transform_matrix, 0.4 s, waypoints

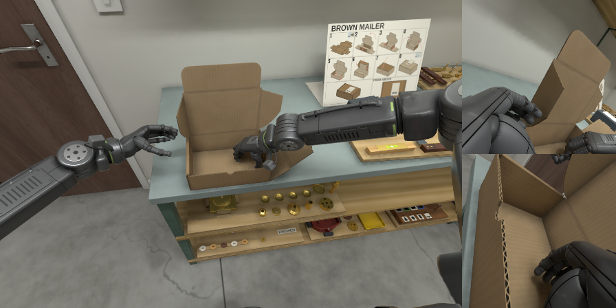R 533 -115 28, 5 -2 -100, 66 76 1, 52, tips 12 7 104, 18 71 106, 3 72 105, -10 73 102, -23 75 92. L 539 96 141, -17 -94 -29, -98 19 -4, 63, tips 13 -3 105, 18 -78 106, 3 -79 105, -10 -78 102, -23 -79 90. Base. Head -8 49. Camera 134 -10 540, 65 -9 -75, -13 -99 0
right matrix: -0.754 0.656 0.045 0.533 0.655 0.755 -0.021 -0.115 -0.048 0.014 -0.999 0.028; gripper: 0.052; thumb: 0.012 0.007 0.104; index: 0.018 0.071 0.106; middle: 0.003 0.072 0.105; ring: -0.010 0.073 0.102; little: -0.023 0.075 0.092
left matrix: -0.090 -0.982 -0.167 0.539 -0.277 0.185 -0.943 0.096 0.957 -0.039 -0.288 0.141; gripper: 0.063; thumb: 0.013 -0.003 0.105; index: 0.018 -0.078 0.106; middle: 0.003 -0.079 0.105; ring: -0.010 -0.078 0.102; little: -0.023 -0.079 0.090
base: 0.000 0.000 0.000
head: -0.134 0.850

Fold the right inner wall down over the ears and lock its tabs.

right matrix: -0.734 0.679 0.011 0.520 0.677 0.730 0.093 -0.158 0.055 0.076 -0.996 0.111; gripper: 0.060; thumb: 0.012 0.002 0.104; index: 0.018 0.076 0.105; middle: 0.003 0.076 0.105; ring: -0.010 0.077 0.102; little: -0.023 0.078 0.091
left matrix: -0.286 -0.935 -0.212 0.507 -0.506 0.335 -0.795 0.096 0.814 -0.120 -0.568 0.143; gripper: 0.055; thumb: 0.013 -0.006 0.104; index: 0.018 -0.073 0.105; middle: 0.003 -0.072 0.105; ring: -0.010 -0.073 0.102; little: -0.023 -0.075 0.091
